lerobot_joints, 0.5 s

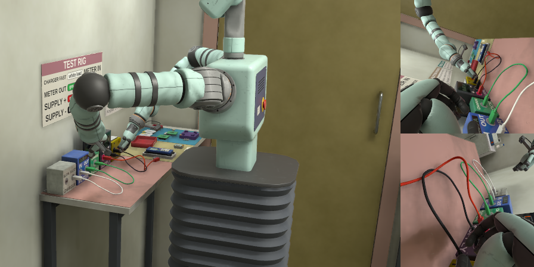R joints 75 71 -109 100 -31 13 61, 465 -249 44, 42 0 -91, 1 100 0, 7, tips 15 25 90, 15 53 92, 5 36 62. L joints 79 64 -101 116 12 0 36, 430 77 132, 42 -30 -86, 8 95 -29, 8, tips 15 -25 91, 15 -54 92, 6 -36 62. Torso joints 337. Base. Camera -278 1605 651, 22 -94 -25, -97 -24 6
{"right_j1.pos": 74.6, "right_j2.pos": 71.4, "right_j3.pos": -108.7, "right_j4.pos": 100.4, "right_j5.pos": -30.9, "right_j6.pos": 12.8, "right_j7.pos": 61.4, "right_grip.pos": 9, "right_thumb_x.pos": 14.7, "right_thumb_y.pos": 25.4, "right_thumb_z.pos": 90.3, "right_index_x.pos": 15.0, "right_index_y.pos": 53.4, "right_index_z.pos": 91.5, "right_middle_x.pos": 5.3, "right_middle_y.pos": 36.4, "right_middle_z.pos": 61.9, "left_j1.pos": 78.6, "left_j2.pos": 64.3, "left_j3.pos": -100.6, "left_j4.pos": 115.9, "left_j5.pos": 12.3, "left_j6.pos": 0.1, "left_j7.pos": 36.2, "left_grip.pos": 10, "left_thumb_x.pos": 15.0, "left_thumb_y.pos": -24.7, "left_thumb_z.pos": 90.8, "left_index_x.pos": 14.6, "left_index_y.pos": -54.0, "left_index_z.pos": 91.9, "left_middle_x.pos": 5.6, "left_middle_y.pos": -36.3, "left_middle_z.pos": 62.4, "t1.pos": 336.7, "forward.pos": 0.0, "left.pos": 0.0, "turn_left.pos": 0.0}

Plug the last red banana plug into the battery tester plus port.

{"right_j1.pos": 89.5, "right_j2.pos": 76.6, "right_j3.pos": -124.8, "right_j4.pos": 114.0, "right_j5.pos": -24.6, "right_j6.pos": -3.9, "right_j7.pos": 75.4, "right_grip.pos": 8, "right_thumb_x.pos": 14.5, "right_thumb_y.pos": 26.1, "right_thumb_z.pos": 90.3, "right_index_x.pos": 15.0, "right_index_y.pos": 53.2, "right_index_z.pos": 91.3, "right_middle_x.pos": 5.2, "right_middle_y.pos": 36.4, "right_middle_z.pos": 62.7, "left_j1.pos": 78.7, "left_j2.pos": 64.2, "left_j3.pos": -100.7, "left_j4.pos": 115.7, "left_j5.pos": 12.3, "left_j6.pos": 0.2, "left_j7.pos": 36.1, "left_grip.pos": 10, "left_thumb_x.pos": 15.5, "left_thumb_y.pos": -24.4, "left_thumb_z.pos": 90.8, "left_index_x.pos": 14.4, "left_index_y.pos": -53.7, "left_index_z.pos": 91.8, "left_middle_x.pos": 5.6, "left_middle_y.pos": -36.6, "left_middle_z.pos": 62.0, "t1.pos": 336.7, "forward.pos": -0.3, "left.pos": 0.0, "turn_left.pos": 0.0}
